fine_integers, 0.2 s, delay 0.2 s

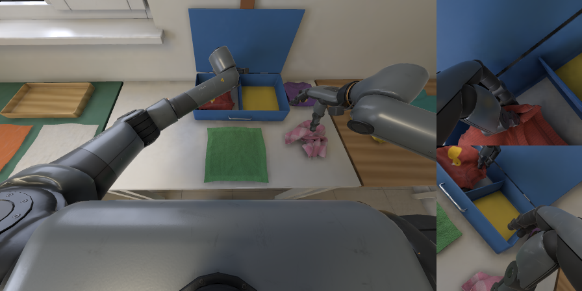R 437 -295 172, 0 0 -100, 96 27 0, 96, tips 17 -13 122, 29 106 123, 6 107 125, -18 107 121. L 706 -30 69, 4 0 -100, -100 0 -4, 2, tips 15 -35 124, 24 -53 125, 6 -55 126, -13 -48 121. Base. Head 0 63. Camera 113 0 570, 45 0 -89, 0 -100 0
43678,-29524,17214,-18984,-25003,16,9600,1686,-1293,12185,2910,10637,12330,560,10682,12469,-1798,10690,12111,70617,-3006,6881,-22044,22020,-400,208,1547,-3549,12410,2403,-5343,12544,560,-5470,12603,-1260,-4753,12141,0,0,0,-17,10989

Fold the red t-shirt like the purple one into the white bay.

43680,-29532,17209,-18987,-25005,17,9600,1661,-1291,12197,2904,10577,12348,560,10665,12471,-1771,10689,12114,69860,-1997,12453,-21843,21580,-1071,0,2052,-6948,10814,2203,-3338,11621,560,-4304,11939,-1183,-4333,11932,5,0,3,-23,10987
